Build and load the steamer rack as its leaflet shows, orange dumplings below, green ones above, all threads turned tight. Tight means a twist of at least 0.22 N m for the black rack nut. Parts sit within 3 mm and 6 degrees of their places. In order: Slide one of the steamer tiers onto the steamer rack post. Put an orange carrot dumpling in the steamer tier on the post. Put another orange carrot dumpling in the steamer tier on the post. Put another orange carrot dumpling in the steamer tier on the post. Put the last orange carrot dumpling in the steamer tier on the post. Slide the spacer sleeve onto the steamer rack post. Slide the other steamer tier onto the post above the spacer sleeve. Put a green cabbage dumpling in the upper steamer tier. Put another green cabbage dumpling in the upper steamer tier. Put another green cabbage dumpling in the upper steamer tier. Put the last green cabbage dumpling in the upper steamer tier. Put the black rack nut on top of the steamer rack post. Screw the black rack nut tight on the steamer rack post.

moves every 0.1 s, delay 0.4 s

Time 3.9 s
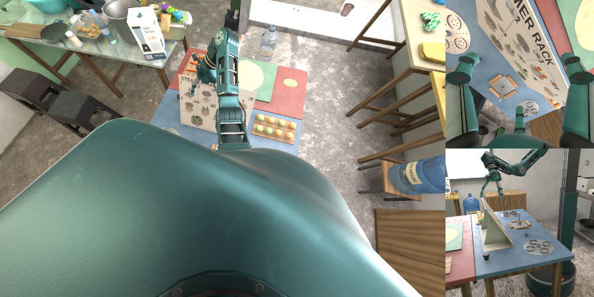C569 R485643376499600507599500517148t500416653i573542653m427542653e505608313 E537570

hold
R499500499502501501500t500506500i495497500m505497500
R496500497505502501500t500512500i490494500m510494500
R487503492508504502500t500511500i490494500m510494500
R474506486512505504500t500508500i491495500m509495500
R464510480515507506500t500506500i491495500m509495500
R459512478517508507500t500505500i491495500m509495500
R459514478516508507500t500506500i491495500m509495500
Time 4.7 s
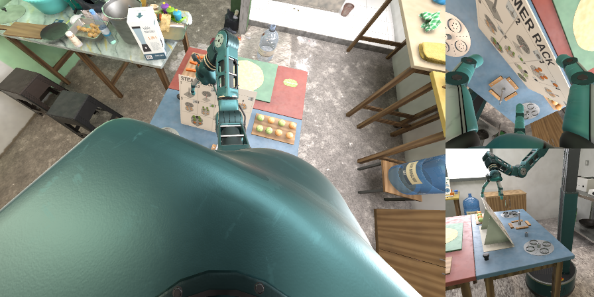C569 R484643376498599511599500515133t500425653i565537653m435537653e505610311 E537570

R461515479516509508500t500507500i491495500m509495500
R463516480514510509500t500508500i490494500m510494500
R463518480512511511500t500508500i490494500m510494500
R460521481506513510500t500508500i490494500m510494500
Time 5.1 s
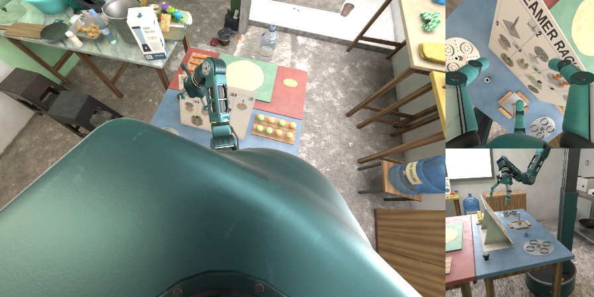C569 R468647369492594533600507505111t500433653i554531653m446531653e501625296 E537570

R458525481498514508500t500508500i490494500m510494500
R457525483491513506500t500508500i489494500m511494500
R459524485486511503500t500510500i489494500m511494500
R461522486483509501500t500512500i489494500m511493500
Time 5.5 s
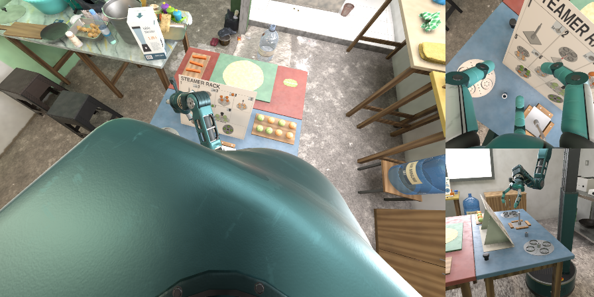C569 R452654361487585551598520492086t500443653i542524653m458524653e497636276 E537570

R462523485482509499500t500512500i495497500m505497500
R460524484482508498500t500513499i495497499m505497499
R457526483482508498500t500507499i498499499
R460526485483507498500t500507497i487493495m513493495
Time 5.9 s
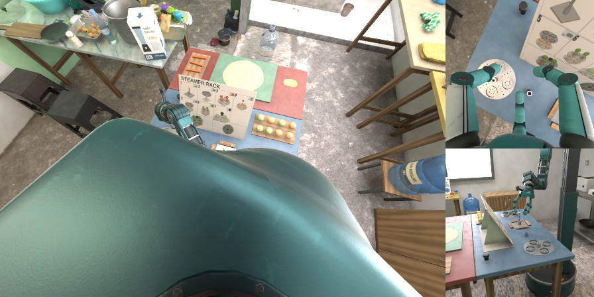C569 R435665354490591540593523471059t500455653i530517653m471517653e492636271 E537570

R467525488485506498500t500502500i499499500m501500500
R478520492488504498500t500503501
R489514496492503498500
R497507499496502499500t500502499i498499499m502499499
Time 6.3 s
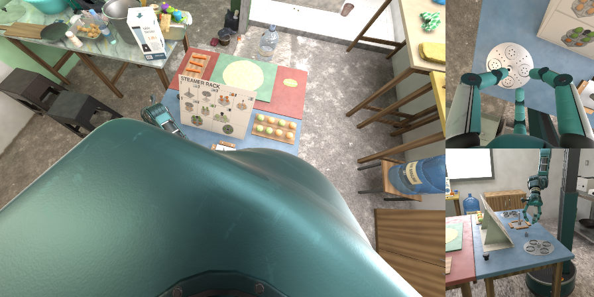C569 R418675346496599516589511456040t500468652i524514652m477513652e480630278 E537570

R500502499t500501500i501501500m499501500
hold
Ri502501501m498501501
hold
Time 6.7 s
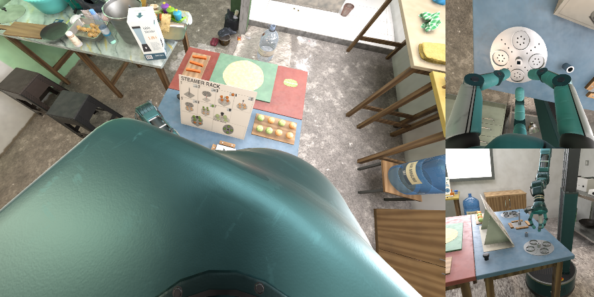C569 R410683343501600501586500450036t500472652i522513652m478513652e471622285 E537570

R500503500
R500509500e501509500
R500517500e501518500
R501524500e501523500
R500526500e500522501
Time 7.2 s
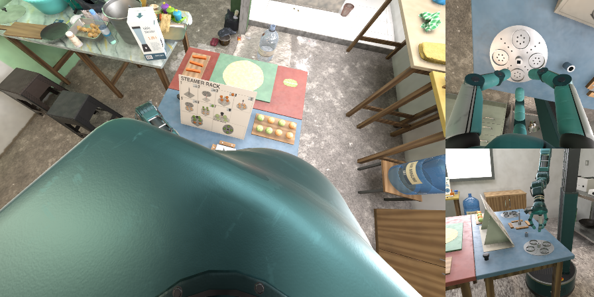C569 R410683343500600500586500449037t500473652i523513652m477513652e470622285 E537570

R500524500e500521500
R500522500e500521500
R500520500e501521500
R500520500e501522500
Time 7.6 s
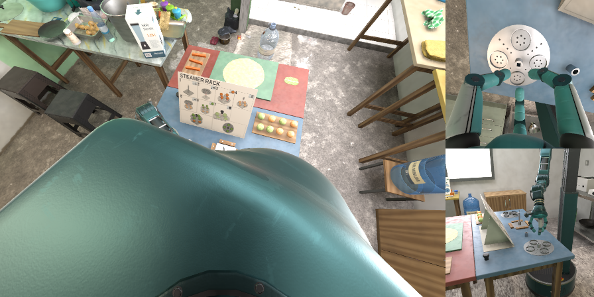C569 R410684343500600500586500449037t500473652i523513652m477513652e470622285 E537570

R500516500e501523500
R500509500e501515500
hold
R500499500
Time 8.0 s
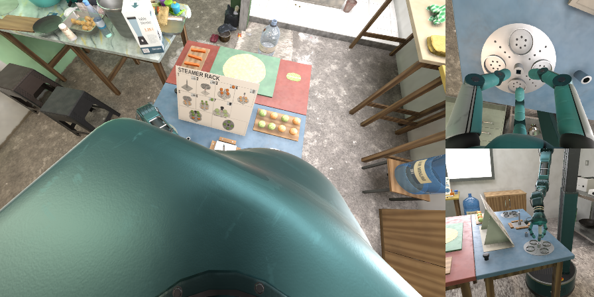C569 R410685343500600500586500449037t500473652i523513652m477513652e470622285 E537570

hold
hold
R499509498
R498516497t500502500i498499500m502499500
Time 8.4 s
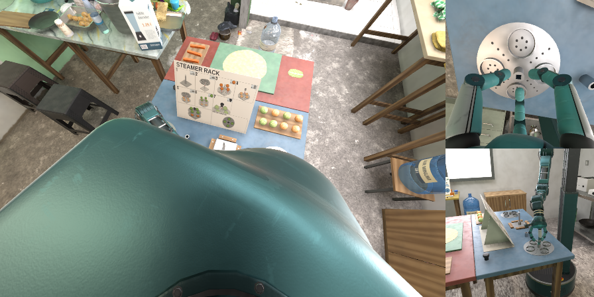C569 R410683343500600500586500449037t500473652i523513652m477513652e470622285 E537570

R498518497i498499499m502499499
R499514499500500501500t500506498i492495497m508495497
R500509500t500504500i496498500m504498500
R500504500t500503501
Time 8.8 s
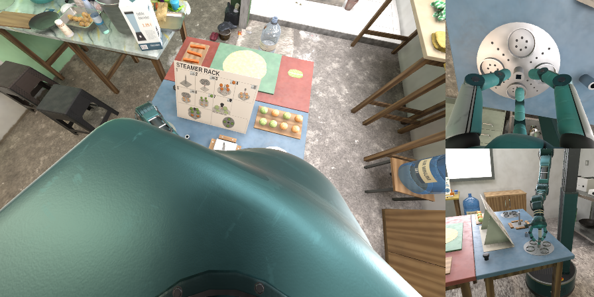C569 R410684342500600500586500449037t500473652i523513652m477513652e470622285 E537570

R500501500t500502501i499499501m501499501
Rt500504501i497498501m503498501
R500500500t500505500i496498500
Rt500503500i501500500m504498500
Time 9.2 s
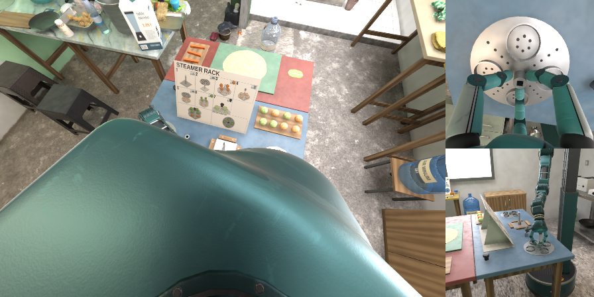C569 R409690342500600500586500449027t500477651i518511651m482511651e470621285 E537570

Rt500500499m505497499
Rt500505498i494497498m504497498
R501499500t500510496i487493495m509495495
R504494499t500514494i483490492m514492492
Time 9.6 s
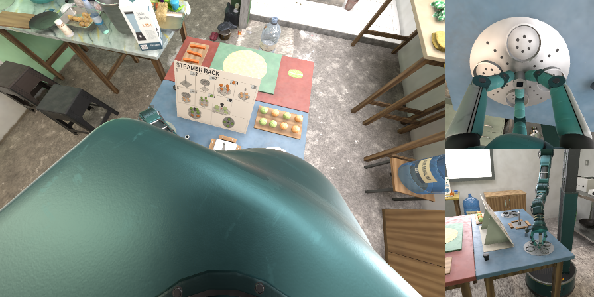C569 R409691342500600500586500449021t500481653i517510653m484509653e469621285 E537570

R509488498
R518480495
R527474492500501500500
R536469489t500513494i484490491m515492492
R541467488499502500500t500515493i482489489m516491490
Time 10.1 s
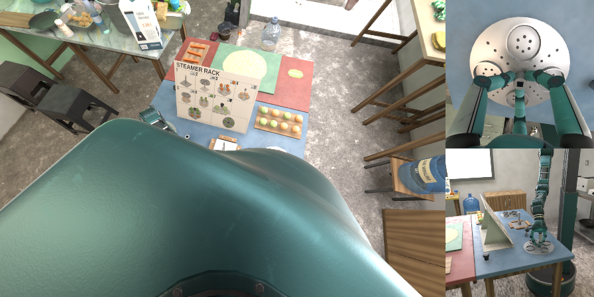C569 R410689341500600500586500449018t500482653i516509653m486508652e470622285 E537570

R545467487499502499500t500516492i480488488m518490489
R546468487499503499500t500517491i479487487m519489488
R547470487i479487487
R547472487499502499500i479487487
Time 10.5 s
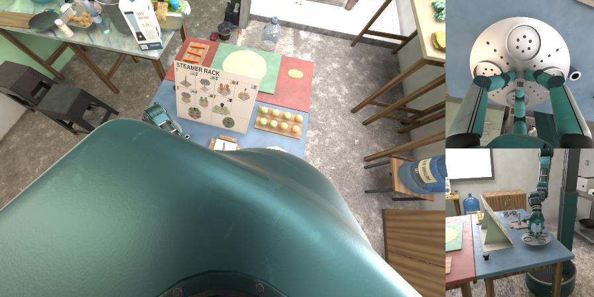C569 R420680338499600500586501449018t500482653i516509653m486508652e478629279 E537570

R549475487500502499500
R550477487500503499500
R551480486499503499500
R552483487499503499500
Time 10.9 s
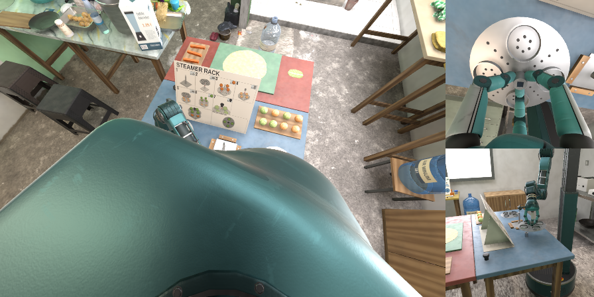C569 R439667333499600500584501446017t500483652i516509652m486508652e489635273 E537570

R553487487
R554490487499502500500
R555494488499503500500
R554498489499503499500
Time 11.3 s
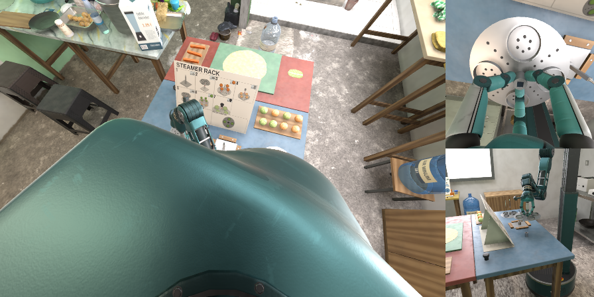C569 R462656327499600501582501442017t500483652i516509652m486508652e497638268 E537570

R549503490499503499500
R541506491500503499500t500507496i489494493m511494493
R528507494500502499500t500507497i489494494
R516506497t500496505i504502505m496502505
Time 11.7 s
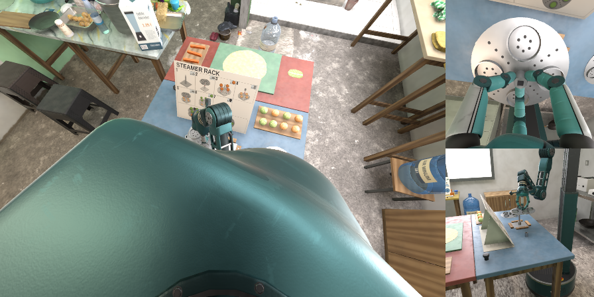C569 R485653322499600500579501439008t500487650i512507651m490506650e505640263 E537570

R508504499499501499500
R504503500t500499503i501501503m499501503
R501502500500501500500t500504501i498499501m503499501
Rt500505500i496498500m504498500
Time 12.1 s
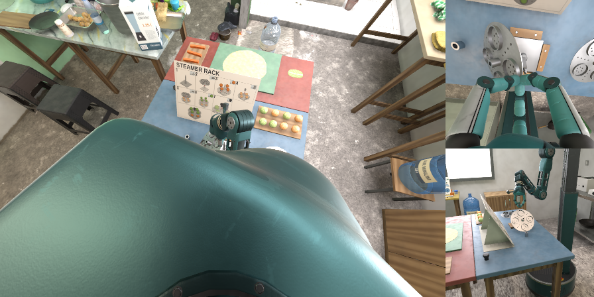C569 R500655318499600501577501437000t500492649i506504648m494503648e508641258 E537570

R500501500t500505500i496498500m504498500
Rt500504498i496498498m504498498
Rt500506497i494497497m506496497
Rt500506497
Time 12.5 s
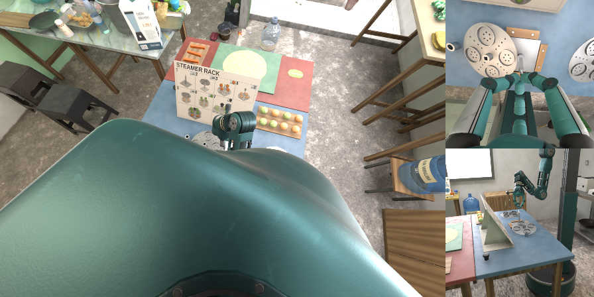C569 R501656318500600500577500436001t500491653i508505653m492504653e509641257 E537570

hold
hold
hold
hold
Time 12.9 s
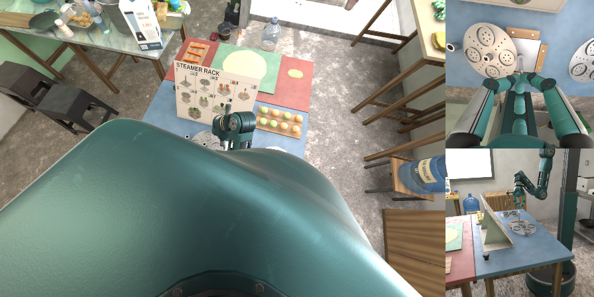C569 R501656318500600500576500436000t500493653i507504653m493504653e509641257 E537570

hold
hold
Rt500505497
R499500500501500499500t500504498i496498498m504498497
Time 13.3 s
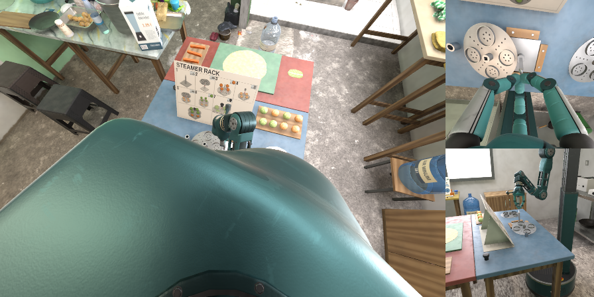C569 R501656318500600500576500436000t500493653i507504653m493504653e509641257 E537570

R497501500503500498500t500495499i503501499m497502499
R492505501506501498500t500485500i512507500m487507500
R484510503510501496500t500484499i515509500m484509500
R478514504513501494500t500486500
R476516505515501493500t500493500i507504500
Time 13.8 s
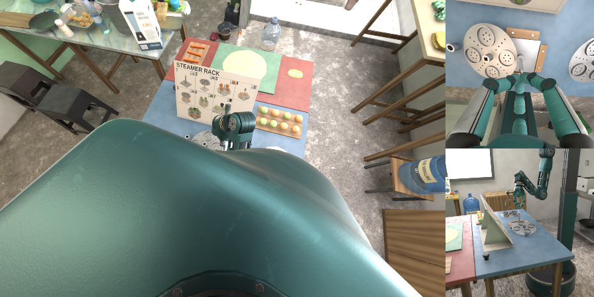C569 R501656318501600501576500436000t500492653i507504653m493504653e509641256 E537570

R475518505514502493500
R472522505508503494500
R471525505499504495500
R471525506490503497500
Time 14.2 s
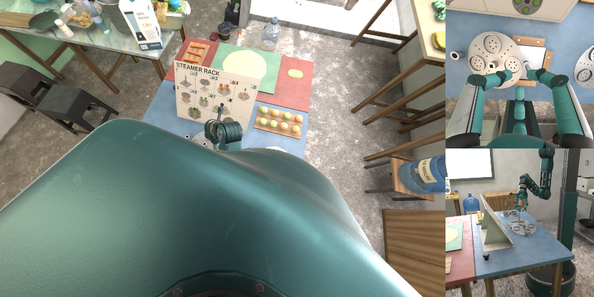C569 R494661320507599515576504435033t500475652i521512652m478512653e507642247 E537570

R474523506486502500500
R478521505486501501500
R483518503489501502500
R490512501492500502500
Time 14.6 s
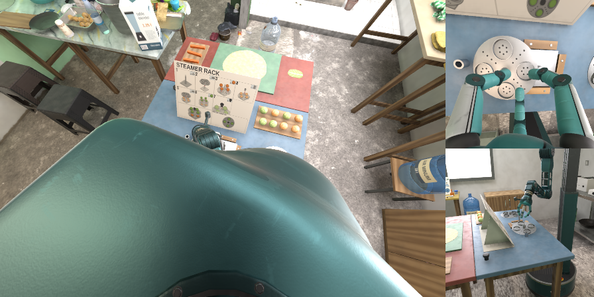C569 R483670323517596521573502432037t500473653i523513652m477513653e509642241 E537570

R497506501495500501500
hold
R500501501
hold
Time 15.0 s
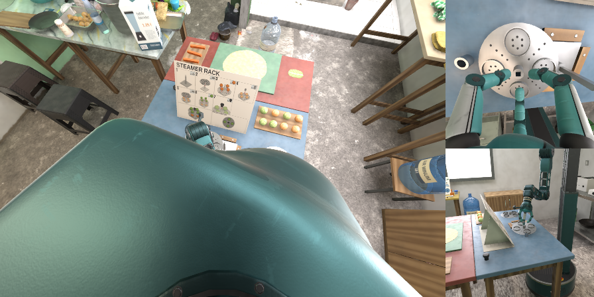C569 R475679323516599502572490431037t500473653i523513652m477513653e504641252 E537570

hold
hold
R502508500
R503515500t500503500i498499500m503498500
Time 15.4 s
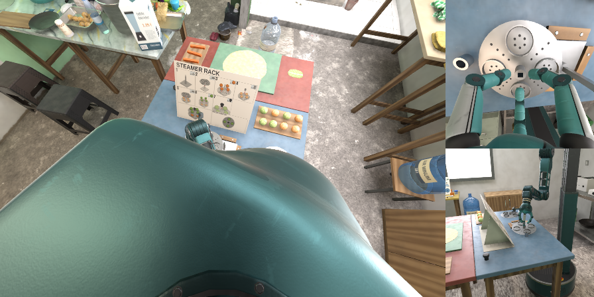C569 R474680324516599499572488432037t500473653i523513652m477513653e503641255 E537570

R503518499t500503499i497498499m504498499
R503515500t500507497i491495496m509495496
R502509500500500500500t500504500i497498500m504498500
R501504500i498499501m502499501
Rt500502502i504502502m501500502
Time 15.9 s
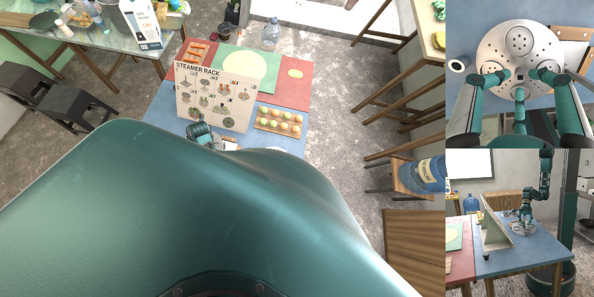C569 R475683324516599499572488432036t500474653i523513652m477513653e504641254 E537570

Rt500504501m503498501
Rt500505500m504498500
Rt500500499m505497500
Rt500506497i493496497m507496496
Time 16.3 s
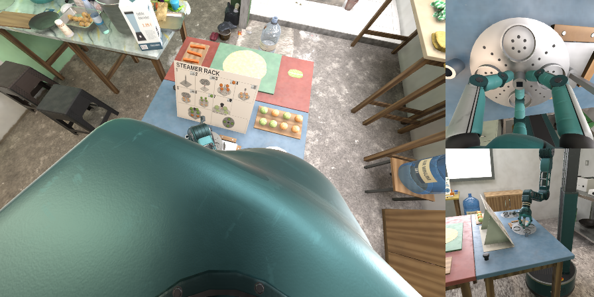C569 R475687324516599499572488432024t500479652i518510652m483510652e504641253 E537570

Rt500511495i487492494m513493492
Rt500510496i489494495m510494494
Rt500502499i498499499m502499499
Rt500497501i503502501m498501502
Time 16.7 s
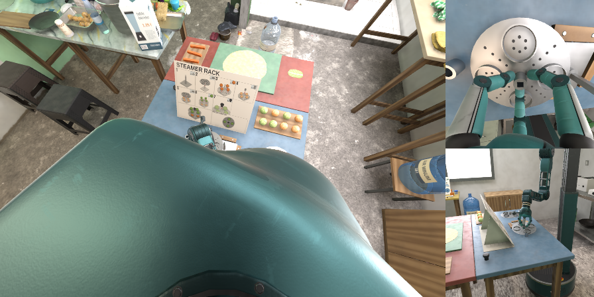C569 R475687324516599499572488432024t500481653i521512653m485509653e504641253 E537570

Rt500497501m497502502
Rt500496500i504502501m497502501
Rt500497500i503502500m497502500
Rt500496500m494504500
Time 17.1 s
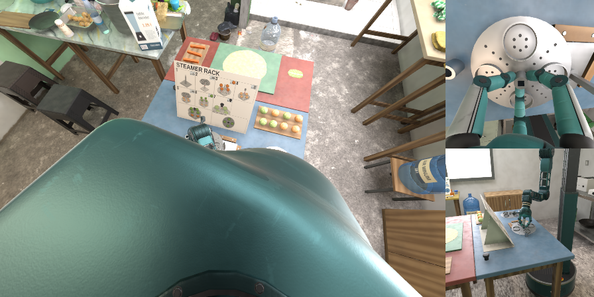C569 R476687324516599499572488432019t500483652i519511652m487507652e504641253 E537570

Rt500498500i501500500m495503499
Rt500504499i498499500m504498499
R500499499t500506500i496498500m505497500
Ri496498500m504498500
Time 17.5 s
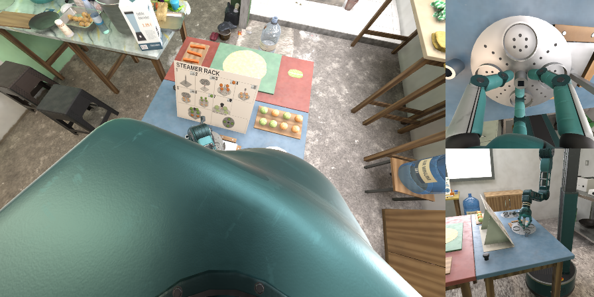C569 R476687324516599499572488432028t500478653i523513653m484509653e504641253 E537570

R500499500t500505500i496498500m504497500
Rt500501500i496498500m505497500
Ri499500500m502499500
Rt500509496i490494495m510494494
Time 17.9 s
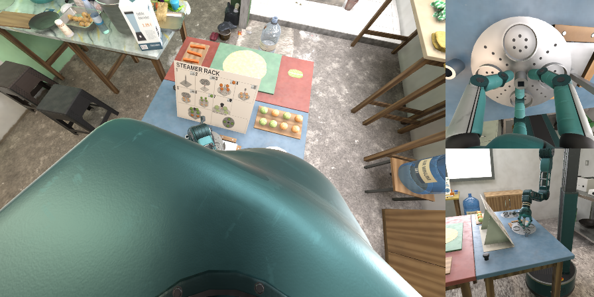C569 R476687324516599499572488432025t500480652i522513652m484509652e504641253 E537570

Rt500518491i481489489m519489487
Rt500523487i474485483m525485481
R500498500
R498491499m524486483
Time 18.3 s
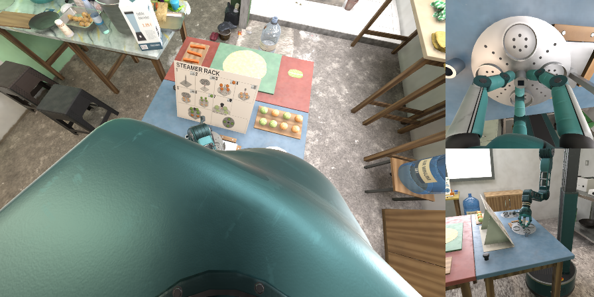C569 R475687324516599499572488432021t500481653i519511653m486508654e504641253 E537570

R496483498t500520489
R494478498
R493475497500501501500
R492470498500501503500
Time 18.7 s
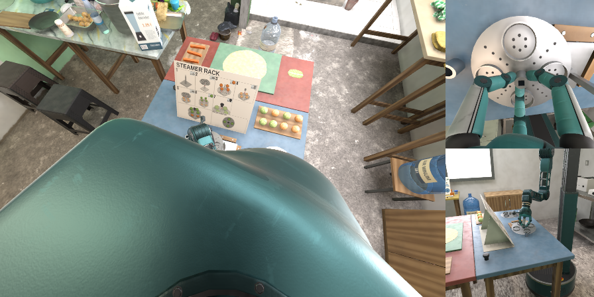C569 R476687324516599499572488432017t500484652i518511652m488507652e504641252 E537570

R492465500501502505500
R495460501501503506500
R498457500501503507500
R505457498502503507500
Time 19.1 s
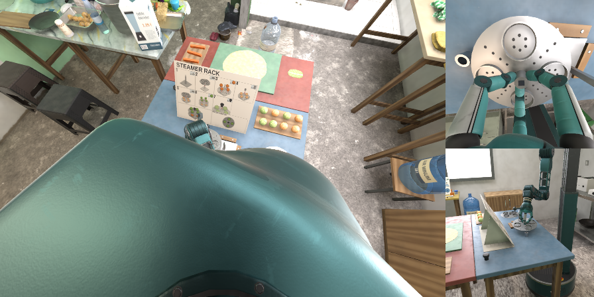C569 R473677322515599499572489431017t500484652i518511652m488507652e503641254 E537570

R514461497502503507500
R526470495501502505500
R535480494
R542492493
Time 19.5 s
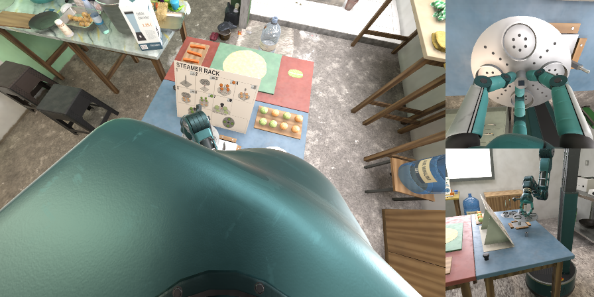C569 R471660323505600501570497428017t500484652i518511652m488507652e501640259 E537570

R544501493499500499500
R542509493
R536512494i474484483m524487483
R524512496
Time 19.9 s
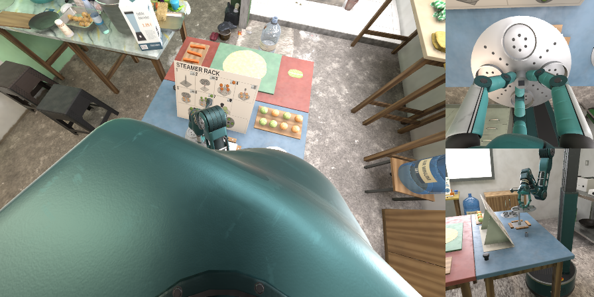C569 R482649321499600503568503427017t500484652i518511652m488507652e503640262 E537570

R513509498
R506506499
R502504500
hold
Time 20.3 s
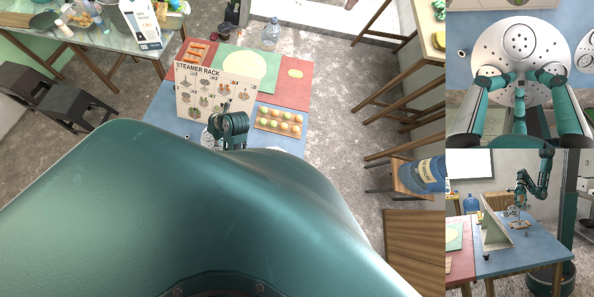C569 R497652318500600502568502427017t500484652i518511652m488507652e508641257 E537570

R500501499
Ri475484483m524487483
Ri475484483m524487483
Ri475484483m524487483
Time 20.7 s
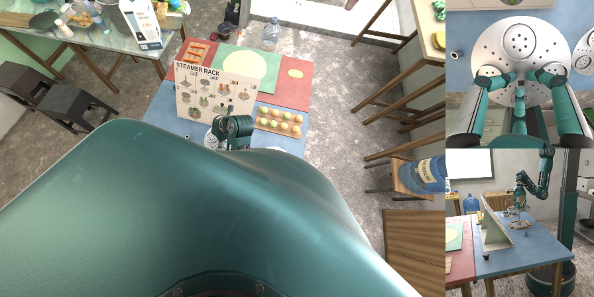C569 R501656317500600502568501427017t500484652i518511652m488507652e508641254 E537570

Ri475484483m524487483
Ri475484483m524487483
Ri475484483m524487483
Ri475484483m524487483
Ri475484483m524487483
R500500500i475484483m524487483
R500502500501501500500i475484483m524487483
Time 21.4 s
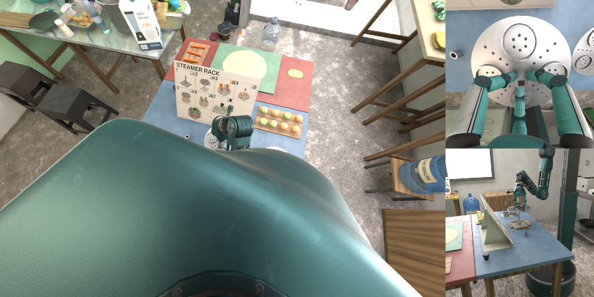C569 R501656317500600502568501427017t500484652i518510652m488507652e508641253 E537570

R500505500502502499500i475483483m524487483
R500508500i475483483m524487483
R500510500t501520489i475483483m524488483
R500512500t501520489i475483483m524488483
R500513500t501520489i475483483m524488483
R500514500t501520489i475483483m524488483
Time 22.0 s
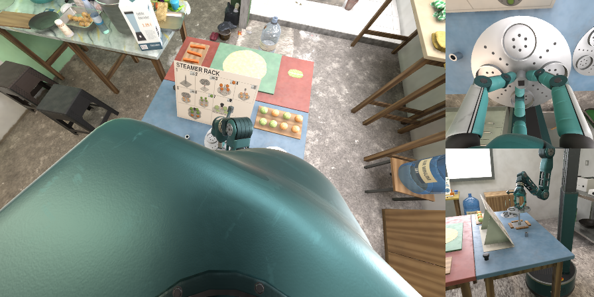C569 R501657317501600504567502426017t500484652i518510652m488507652e508642251 E537570

R500515500t501520489i475483483m524488483
R500518500t501520489i475483483m524488484
R500522499t501520489i475483483m524488484
R500525500t501520489i475483483m524488484
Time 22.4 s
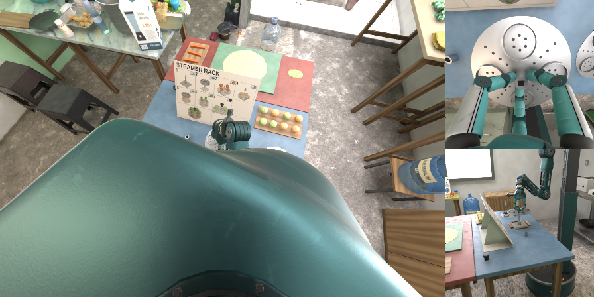C569 R501663318501600504567502426017t500484652i518510652m488507651e508642248 E537570

R500525500t501520489i475483483m524488484
R500524500t501520489i475483483m524488484
R500522500t501520489i475483483m524488484
R500517500t501520489i475483483m524488484
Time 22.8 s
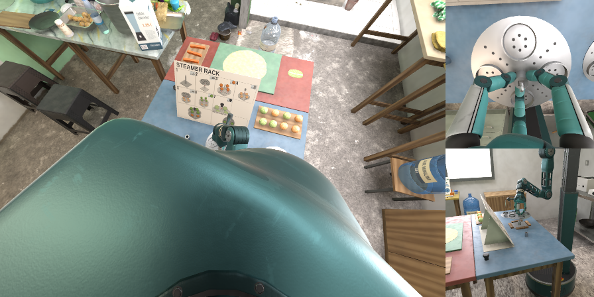C569 R501671317501600504567502426017t500484652i518510652m488507652e507642243 E537570

R500512500t501515492i481487488m518491488
Rt500505498i493495497m507497497
Rt500499500i501500500m499500500
Rt500499500
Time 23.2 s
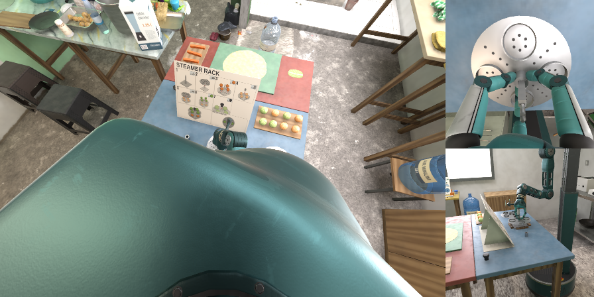C569 R501680318501600503567502425017t500484652i518510652m488507652e507642239 E537570

Rt500499500i501501500m499501500
Rt500498500i501501500m498501500
Rt500494500i505503500m494504500
Rt500492500i506503500m491505500
Rt500495500i504502500m493504500
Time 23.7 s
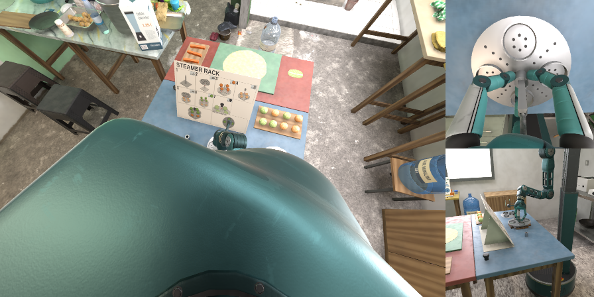C569 R501683318501600504567502426021t500482653i520512652m486508652e507642238 E537570

Ri501500500
Ri498499500m496502501
Rm496502501
Rt500499500i498499500m495503502
hold
